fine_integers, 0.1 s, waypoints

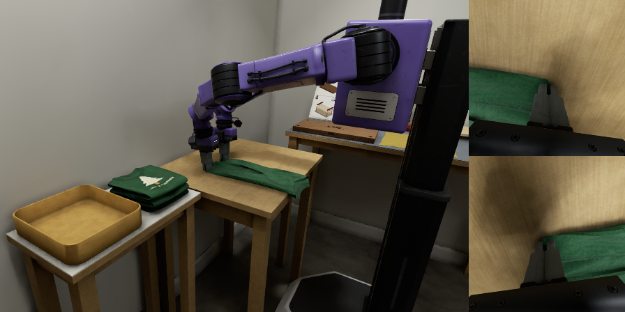R 567 -35 738, -8 8 -99, -100 0 8, 4. L 566 89 738, -7 -9 -99, 100 0 -7, 4. Base. Camera -11 920 1149, 46 -82 -34, -87 -50 4
56737,-3546,73791,-22112,22214,1761,419,56554,8884,73784,22046,22101,-1735,357,0,0,0

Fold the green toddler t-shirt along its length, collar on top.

56746,-3552,74173,-22091,22197,1833,120,56568,8887,74066,22078,22177,-1765,429,30,0,1
